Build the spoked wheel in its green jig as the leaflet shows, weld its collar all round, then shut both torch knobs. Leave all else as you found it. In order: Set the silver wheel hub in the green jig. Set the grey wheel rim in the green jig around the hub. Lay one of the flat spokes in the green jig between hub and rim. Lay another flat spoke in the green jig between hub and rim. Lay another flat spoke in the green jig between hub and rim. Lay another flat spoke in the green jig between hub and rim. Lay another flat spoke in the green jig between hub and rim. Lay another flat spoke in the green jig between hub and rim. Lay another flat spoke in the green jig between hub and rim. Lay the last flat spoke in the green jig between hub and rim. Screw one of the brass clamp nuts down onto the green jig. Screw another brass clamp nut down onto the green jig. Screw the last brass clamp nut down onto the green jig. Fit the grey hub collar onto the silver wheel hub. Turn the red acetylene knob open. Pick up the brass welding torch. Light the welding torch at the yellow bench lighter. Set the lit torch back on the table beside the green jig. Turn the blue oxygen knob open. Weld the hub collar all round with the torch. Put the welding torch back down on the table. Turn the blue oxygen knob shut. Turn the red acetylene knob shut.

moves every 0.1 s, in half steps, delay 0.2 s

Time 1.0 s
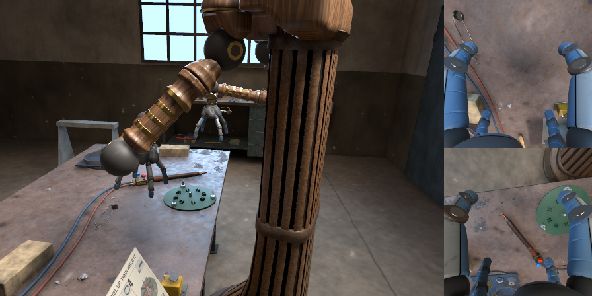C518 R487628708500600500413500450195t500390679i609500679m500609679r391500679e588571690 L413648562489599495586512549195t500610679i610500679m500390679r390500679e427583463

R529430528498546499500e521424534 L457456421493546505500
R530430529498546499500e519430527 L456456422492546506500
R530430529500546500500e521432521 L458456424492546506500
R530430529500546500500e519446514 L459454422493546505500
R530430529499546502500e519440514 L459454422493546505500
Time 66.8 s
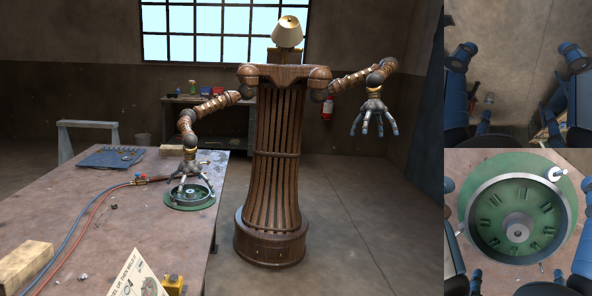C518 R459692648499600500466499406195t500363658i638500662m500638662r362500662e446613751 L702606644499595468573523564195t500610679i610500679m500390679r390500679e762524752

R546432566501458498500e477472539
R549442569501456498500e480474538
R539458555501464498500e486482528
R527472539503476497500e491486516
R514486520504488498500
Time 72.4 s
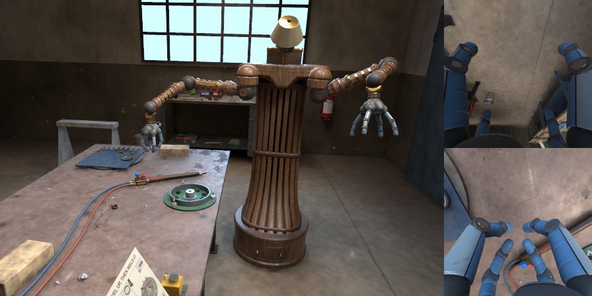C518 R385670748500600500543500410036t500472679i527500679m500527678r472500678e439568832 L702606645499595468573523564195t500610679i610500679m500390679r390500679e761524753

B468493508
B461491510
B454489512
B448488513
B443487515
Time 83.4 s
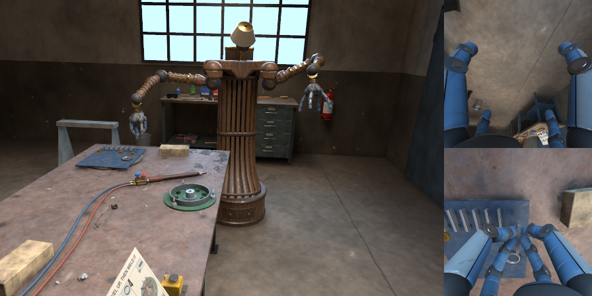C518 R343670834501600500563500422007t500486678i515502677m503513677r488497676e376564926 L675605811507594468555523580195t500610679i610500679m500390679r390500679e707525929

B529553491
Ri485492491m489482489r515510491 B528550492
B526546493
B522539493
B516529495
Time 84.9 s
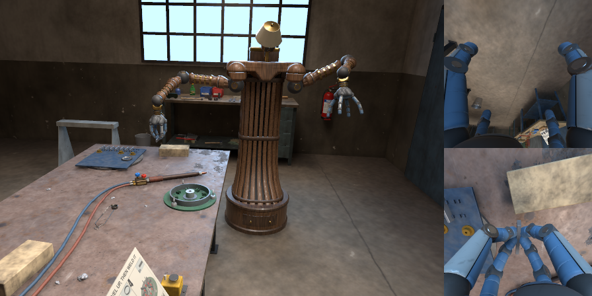C518 R383669816500600500558500418007t500486678i515502677m503513677r488497676e421564907 L713606771505595468560523576195t500610679i610500679m500390679r390500679e752525887

B549510486
B552511485
Ri487490492m487481488 B555512485
B557513485
B559513484
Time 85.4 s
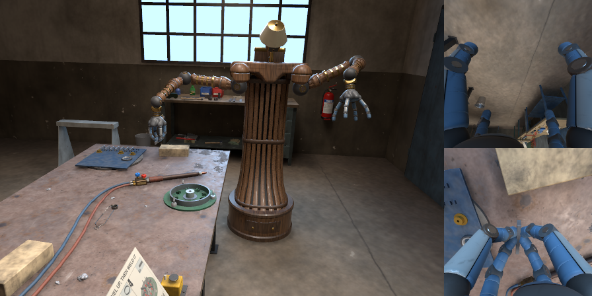C518 R384670801500600500553500416007t500486678i515502677m503513677r488497676e427565890 L711606739503595468564523573195t500610679i610500679m500390679r390500679e757524854

B559513484
B558512484
B557512484
Rr515513490 B556512484
B553512485
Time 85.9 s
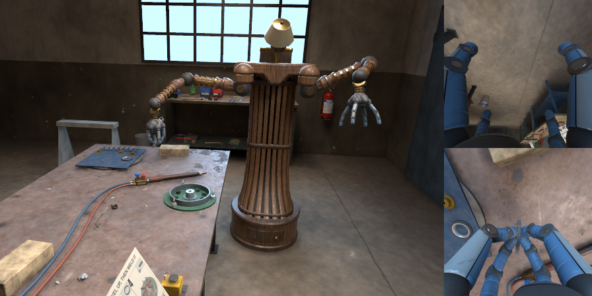C518 R386670781500600500548500412007t500486678i515502677m503513677r488497676e434565867 L708606700501595468568523569195t500610679i610500679m500390679r390500679e760524812

B549511487
B545510488
B540509489
B535508490
B529506492
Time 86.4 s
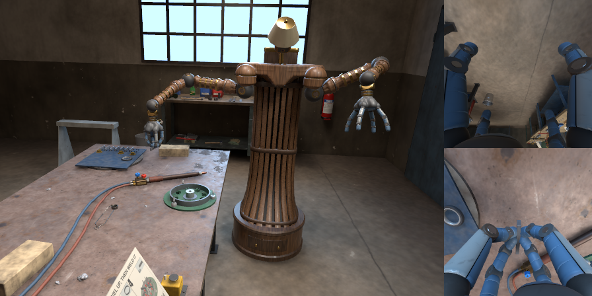C518 R385670764500600500543500410007t500486678i515502677m503513677r488498676e438565848 L703606665499595468572523565195t500610679i610500679m500390679r390500679e761524774

L502498504 B523505494
B516504495
Ri488489493 B510502497
hold
hold
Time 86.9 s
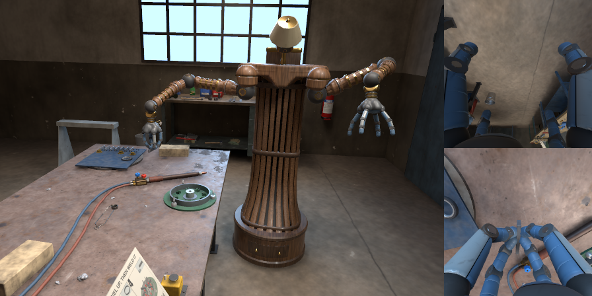C518 R385670756500600500541500409007t500486678i515502677m503513677r488498676e440564837 L699606646498595468574523563195t500610679i610500679m500390679r390500679e760524754

hold
hold
hold
hold
hold
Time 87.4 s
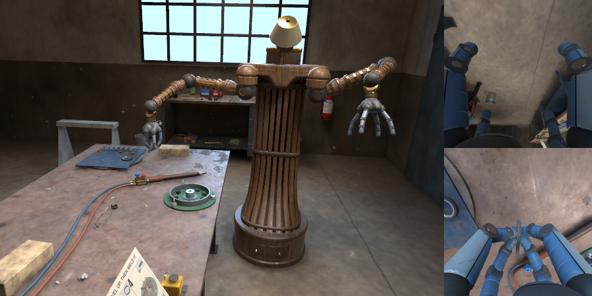C518 R384670756500600500541500409007t500486678i515502677m503513677r488498676e440565837 L699606647498595467574523563195t500610679i610500679m500390679r390500679e760524753

hold
R504496498
R514498483500498500500
R529500464500494500500
R547504437500488500500
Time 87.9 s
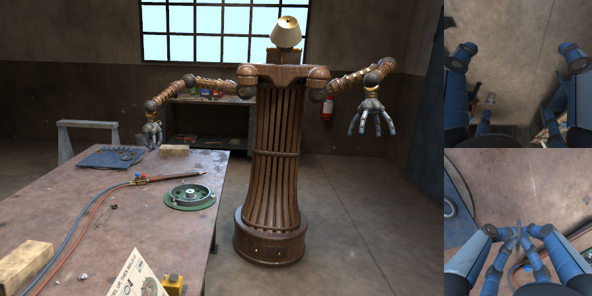C518 R385670755500600500541500409007t500486678i515502677m503513677r488498676e440565837 L699606646498595468574523563195t500610679i610500679m500390679r390500679e760524753

R561504415500486500500e484498449
R569504401500484500500e481496436
R573504397500484500500e481504428
R575506395500482500500e482512423
R575506395499482502500e484510417
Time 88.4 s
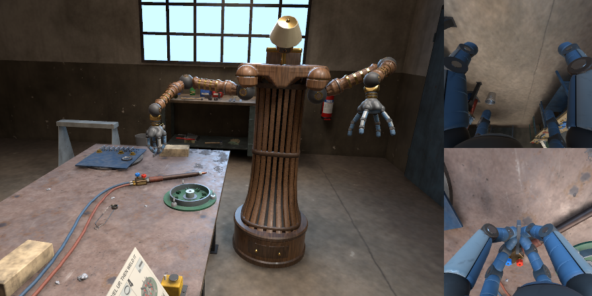C518 R397671736500600500550500414007t500486678i515502677m503513677r488498676e436565825 L699606646499595468574523563195t500610679i610500679m500390679r390500679e760524753

R575506395497482500500e488506416
R573506397498484499500
R573506397500484500500
R575506395499482502500e499518401
R575506395497482500500t500514491i489488493m488481487e504514398
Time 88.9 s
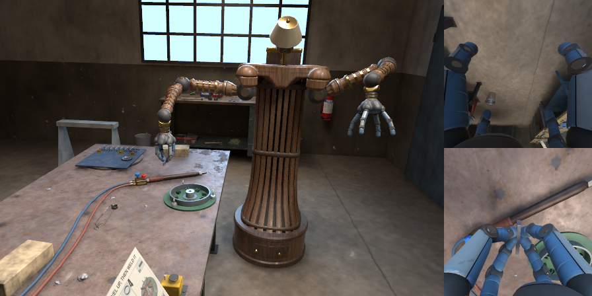C518 R419674703500600501565500424007t500486678i515502677m503513677r488498676e431569797 L699606646498595468574523563195t500610679i610500679m500390679r390500679e760525754

R575504395498484499500e510514397
R573506397498484499500e516518390
R573506397499482502500
R573506397499482502500
R573504394497482500500e535520390
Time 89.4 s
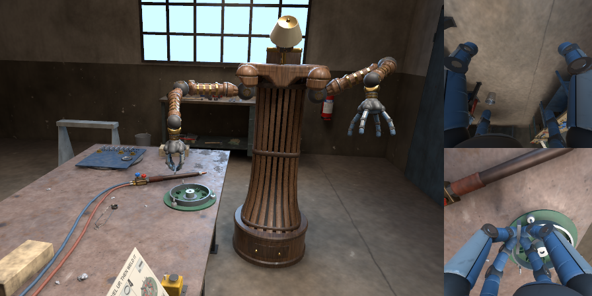C518 R437676676501600501575500434007t500486678i515502677m503513676r488497676e433572774 L699606646498595468574523563195t500610679i610500679m500390679r390500679e760524754

R573508397497484500500e542518391 Le501500493
R572508398499484502500e549520394
R564512410499484502500e550524406
R553518427497488500500e545526423
R530532460497494500500
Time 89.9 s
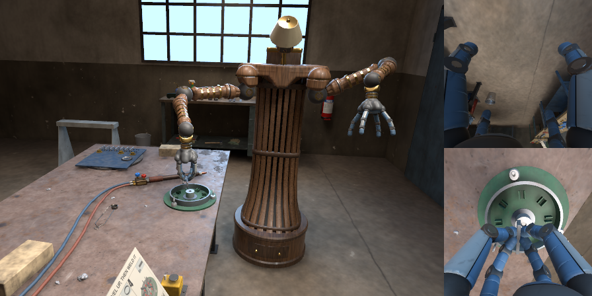C518 R456679646500600501585500448007t500486678i515502677m503513676r488497676e443577745 L699606646498595468574523563195t500610679i610500679m500390679r390500679e760524754

R508538488
R499534502
R497522503
R499510504
hold
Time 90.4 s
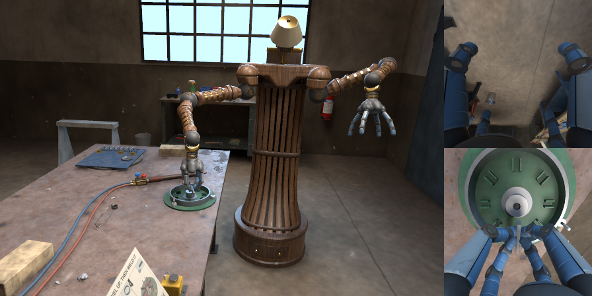C518 R463688635500600500588500453007t500486678i515502677m503513676r488497676e449584734 L699606646498595468574523563195t500610679i610500679m500390679r390500679e760524754

R500498503
hold
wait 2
R499498502
R497500503
hold
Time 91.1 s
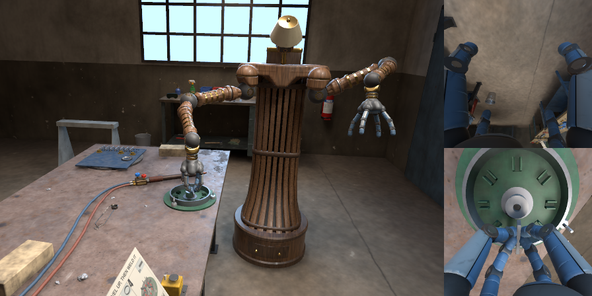C518 R463689635500600500588500453007t500486678i515502677m503513676r488497676e449585734 L699606646498595468574523563195t500610679i610500679m500390679r390500679e760524754

hold
hold
R501506498500494500500
R500514497500490500500
R500522497
R498524499e509514489
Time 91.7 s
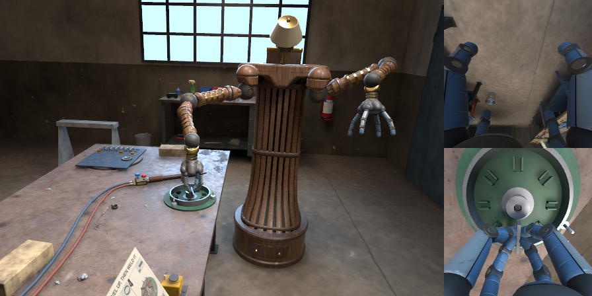C518 R463690635500600500589500455007t500486678i515502677m503513676r488497676e450586734 L699606646498595468574523563195t500610679i610500679m500390679r390500679e760524754

R500524503t499515491i489489494r516513489e508512491
R502524504
R500522503
R499522504
R500522506t499513492
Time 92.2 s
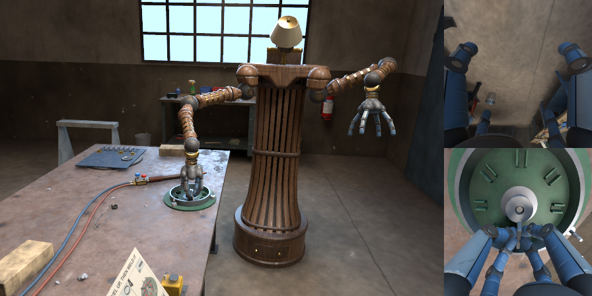C518 R463696634500600500590500457006t500488677i516502678m503514677r488499676e451589732 L699606646498595468574523563195t500610679i610500679m500390679r390500679e760524754

R499520507t500512493i481498488m497481489r515501490
hold
hold
R499502507
R499488507
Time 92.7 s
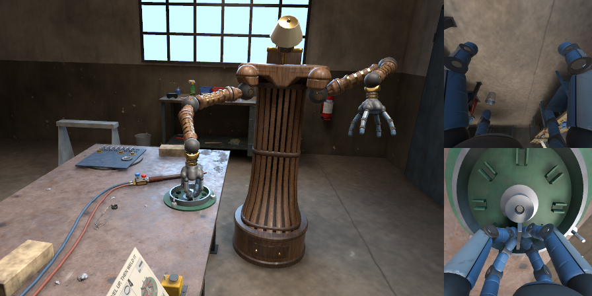C518 R463697634500600500590500457006t500488677i515503677m504513676r489498675e452590731 L700606646498595468574523563195t500610679i610500679m500390679r390500679e760525754

R499476504
R499464504
R502460504e500476494
R500468503
R500480500
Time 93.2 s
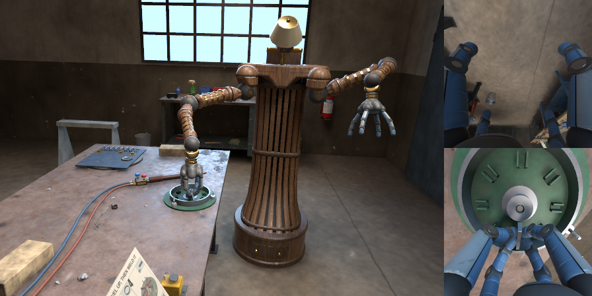C518 R463693635500600500590500457006t500488677i515503677m504513677r489497675e450588733 L699606646498595468574523563195t500610679i610500679m500390679r390500679e760524754

hold
hold
hold
R494508510496496499500
R491516516491494498500
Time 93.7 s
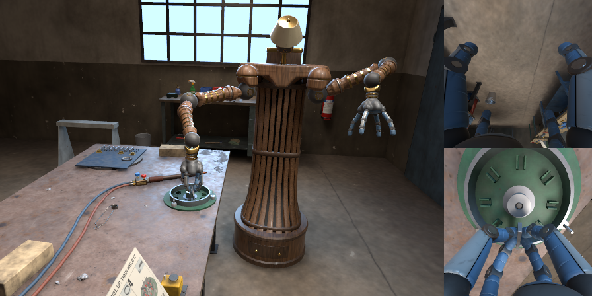C518 R463689635500600500590500457006t500488677i515503677m504513677r489497675e450585733 L699606646498595468574523563195t500610679i610500679m500390679r390500679e760524754

R494524513
R499526504
R500526500
R500524500
R500520503
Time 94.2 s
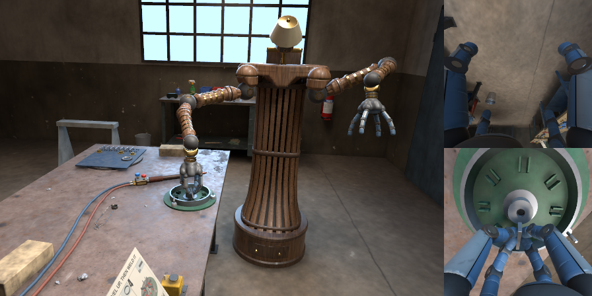C518 R462694636501600496591498459006t500488677i515503677m504513677r489497675e448588737 L699606647498595468574523563195t500610679i610500679m500390679r390500679e760524754

R499524504e507512492
R499524504
R499520504
hold
hold
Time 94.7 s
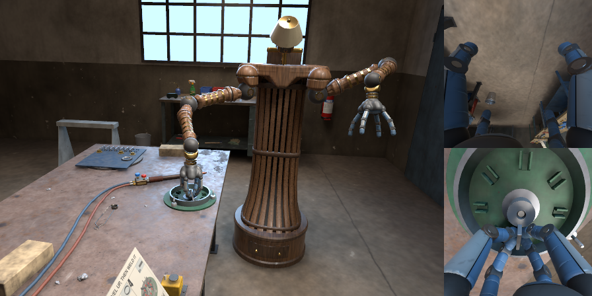C518 R462698636501600496591498459006t500488677i515503676m504513676r489497674e449590736 L700606647498595468574523563195t500610679i610500679m500390679r390500679e760525754

R498504506
R498490506
R499476504
R500464503
R500462503
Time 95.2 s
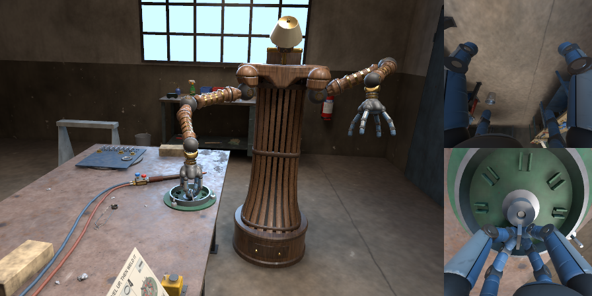C518 R462697636501600497591498459006t500487677i515503676m504513677r489497675e449590736 L699606646498595468574523563195t500610679i610500679m500390679r390500679e760525754

R500468503e499482502
R500480503e502488494
Re503498497
hold
hold
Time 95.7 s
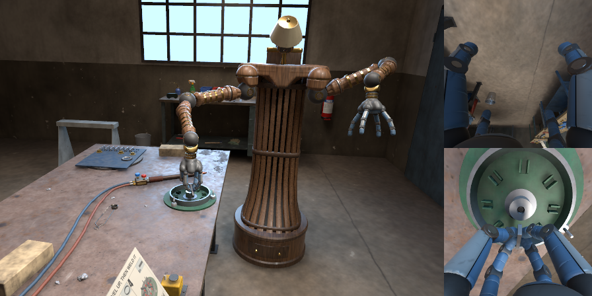C518 R462689636501600496591498459006t500487677i515503676m504513677r489497675e447585737 L699606646498595468574523563195t500610679i610500679m500390679r390500679e760524754

hold
hold
R497478503
R490458505500502500500
R460456518500512500500e487474518
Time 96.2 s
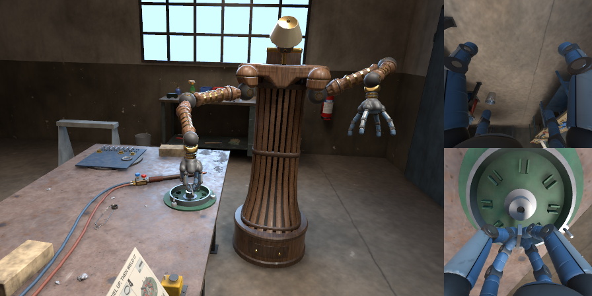C518 R462689637501600496591498459006t500487677i515503676m504513677r489497675e447585737 L699606646498595468574523563195t500610679i610500679m500390679r390500679e760525754

R432466533501524498500e481480531
R411480542501530498500e479492540
R404494544503532500500e483498535
R403500545503532500500e485502529
R404500544503532500500e487506531
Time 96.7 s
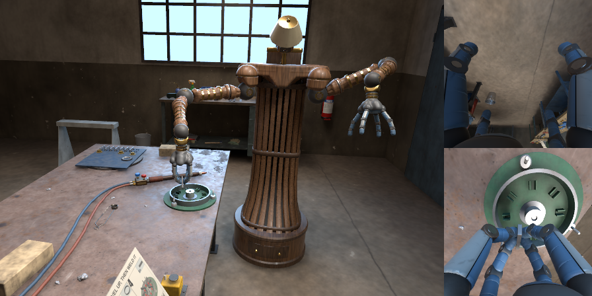C518 R446680644501600497582498443006t500487677i515503676m504513677r489497675e443580745 L699606646498595468574523563195t500610679i610500679m500390679r390500679e760524754

R403496545502532501500e488502526
R405500545502532501500e490506521
R412508540502530501500e494514516
R426522537502526501500e498520506
R452536525502516501500
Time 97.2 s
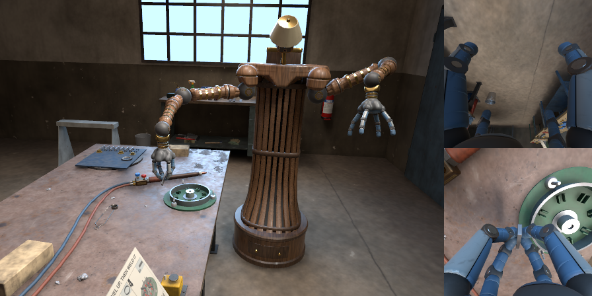C518 R419681656500600499561499421006t500487677i515503676m504513677r489497675e438580755 L699606646498595468574523563195t500610679i610500679m500390679r390500679e760524754

R478550513502508501500
R496558505
R502554501
R502538501
R502522501
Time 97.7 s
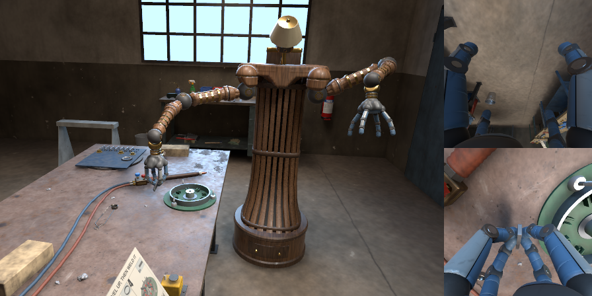C518 R410694661501600501552500414006t500487677i515503676m504513677r489497675e439588755 L699606646498595468574523563195t500610679i610500679m500390679r390500679e760524754

R502512501e505506491
R503512503e505504491
R502510501
R502512501
R502514501
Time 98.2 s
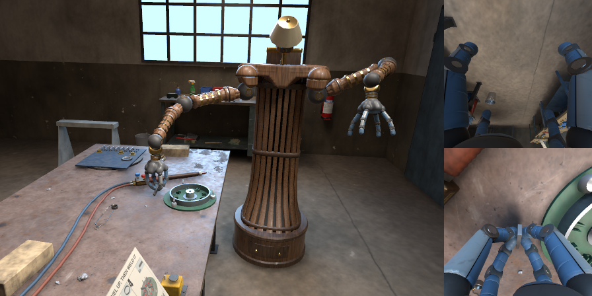C518 R410701661500600500552500415006t500487677i515503676m504513677r489497675e440592754 L699606646498595468574523563195t500610679i610500679m500390679r390500679e760525754

R502516501
R502516501
R500512503
R500508503
hold
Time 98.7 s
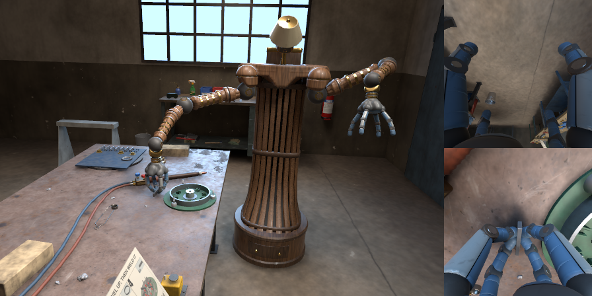C518 R410705661500600500552500415006t500487678i515503677m504513676r489497674e441595753 L699606646498595468574523563195t500610679i610500679m500390679r390500679e760524754

hold
hold
Rt500507496i491498495m498491495r507502496
Rt500501500i499500500m500499500r501500500
Rt500499500i501500500m500501500r499500500
Rt500498500i501500500m500501500r498500500
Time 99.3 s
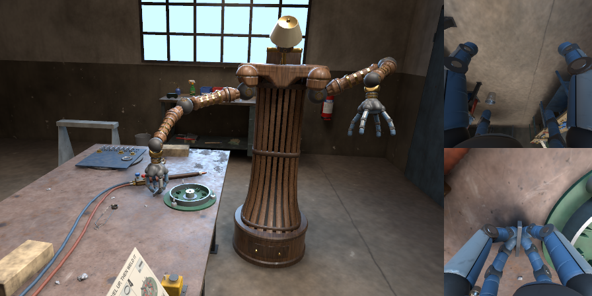C518 R410705661500600500552500415007t500487678i516503677m504513677r489496675e441596753 L699606646498595468574523563195t500610679i610500679m500390679r390500679e760524754

Rt500497499i501499499m499501499r498500499
Rt500497500i502499499m499502499r498500499
Rt500491501i506498500m498506500r493501502
Rt500490501i509497501m497508501r490503503
Rt500489502i506498502m497506502r492503504
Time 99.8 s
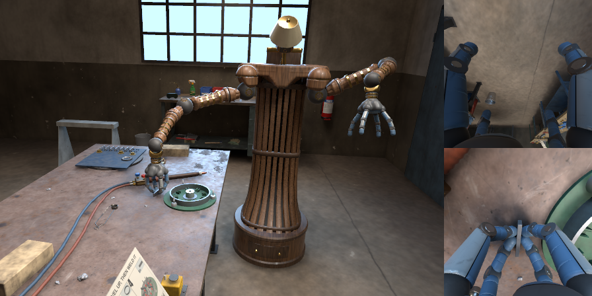C518 R410705661500600500552500415013t500484677i519503677m504516677r485497674e441596753 L699606646498595468574523563195t500610679i610500679m500390679r390500679e760524754

Rt500492502i502499502
Rt500497501i500499501m498502501
Rt500501500i498499499m499498499r502501499
Rt500508497i491499495m499491495r509500495
Rt500512495i485500492m500484492r516500492
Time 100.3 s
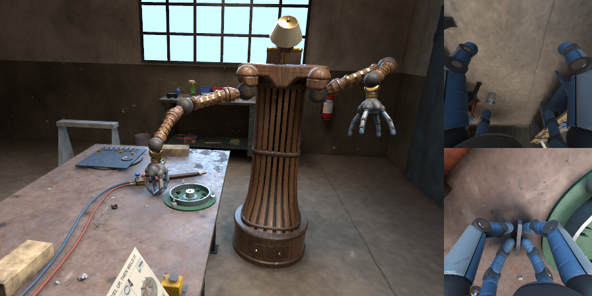C518 R410705661500600500552500415030t500473679i525501679m500523678r477500679e441596753 L699606646498595468574523563195t500610679i610500679m500390679r390500679e760524754

Rt500511494i486500492m500485492r514500492
Rt500506497i492500496m500490495r510501495
Rt500499501i502498502m497500501r500503500
R503494500
Rr500504500
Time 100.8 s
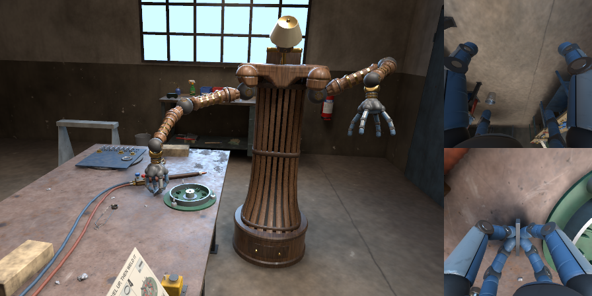C518 R410706661500600500552500415011t500483675i515501673m502514674r485498674e441596753 L699606646498595468574523563195t500610679i610500679m500390679r390500679e760524754

Rt500498501i502498501m497500500r500503501
Rt500497501i503499501m498502500r498503501
Ri504499502m498503501
Rt500497501i504500502m499503501r497501501
Rt500497501i505501501m500504501r496500501
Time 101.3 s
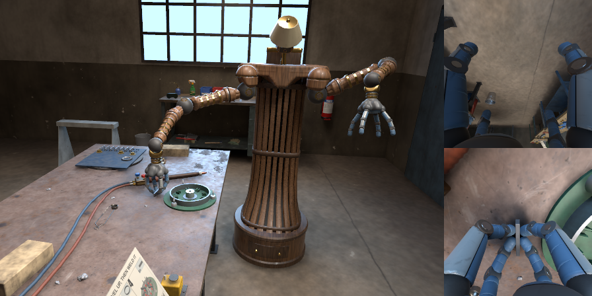C518 R410705660500600500552500415018t500479677i519500676m500517676r482500676e441596753 L699606646498595468574523563195t500610679i610500679m500390679r390500679e760524754

Rt500494502i507501502m500509502r492500502
Rt500492501i509500501m500511502r490500502
Ri507500501r491500501
Rt500494501
R500496503m500503501
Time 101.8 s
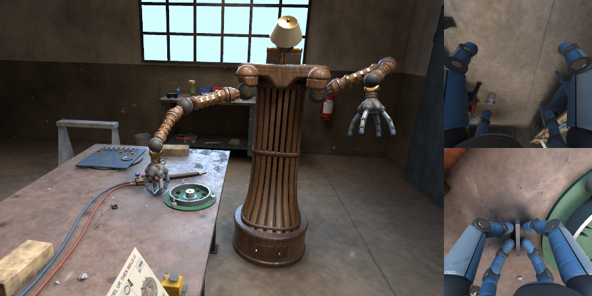C518 R410705660500600500552500415036t500472678i528500678m500527678r473500678e441596752 L699606646498595468574523563195t500610679i610500679m500390679r390500679e760524754

R500484503t500499501m500503501
R502470501
R502460501t500501500m500501500
R502454501e496472499
R502442501e494460500
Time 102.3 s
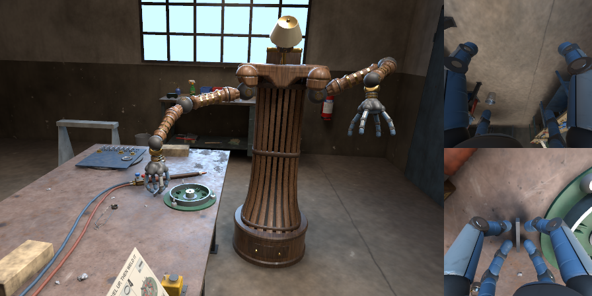C518 R410701661500600500552500415043t500468679i531500679m500531679r469500678e441594754 L699606646498595468574523563195t500610679i610500679m500390679r390500679e760524754

R502432501m500499500
R502438501
R499454502
R500476503
hold
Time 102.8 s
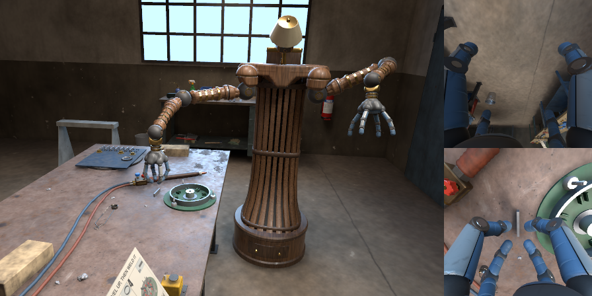C518 R410686660500600500552500415042t500469679i531500679m500531679r469500678e438584756 L699606646498595468574523563195t500610679i610500679m500390679r390500679e760524754

hold
hold
hold
R502496501t500496501i506500503m500504501r494500503
Rt500478506i525500507m500523506r475500507
Rt500455506i575500502m500551506r428500503
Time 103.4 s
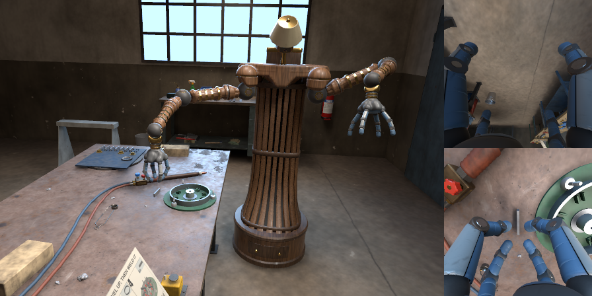C518 R410684661500600500552500415042t500469679i531500679m500531679r469500678e438583757 L699606646498595468574523563195t500610679i610500679m500390679r390500679e760524754

Rt500441502i596500485m500566500r404500485
Rt500445494i587500472m500558494r413500472
Rt500465493
Rt500483495r479500485
Rr493500494
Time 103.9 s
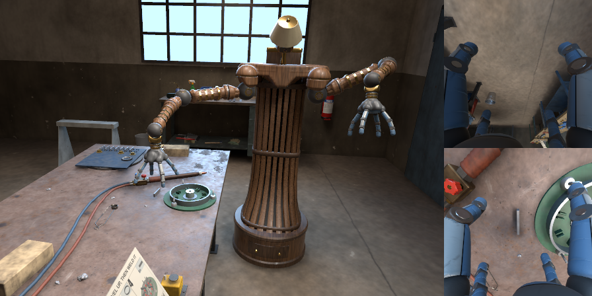C518 R410684661500600500552500415190t500396681i640500663m500605681r361500664e438583757 L699606646498595468574523563195t500610679i610500679m500390679r390500679e760524754

Ri504500497
hold
R502498501500506500500t500511500i502500498m500495500
R502498501500516500500t500513500m500489500
R502498501500526500500t500511500m500489500
